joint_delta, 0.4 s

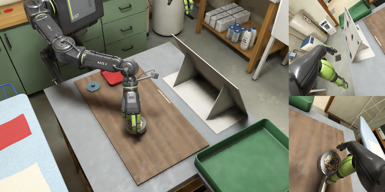R joints 84 14 -83 41 47 -76 73, 712 -225 74, -1 0 -100, 75 -67 0, 96, tips 15 -12 123, 24 105 124, 6 106 125, -10 40 66, -22 39 60. L joints 98 51 -61 97 73 -98 41, 525 262 324, 0 0 -100, -100 0 0, 96, tips 15 12 123, 24 -105 124, 6 -106 125, -10 -40 66, -22 -39 59. Torso joints 398. Base. Camera 1243 -719 1001, -47 49 -73, 72 69 0

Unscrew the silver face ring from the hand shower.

R474494499486488530500500t500500500m499500500r500500500l500500500 Lt500500500i499500500m500500500r500500501l500500500 B500500500
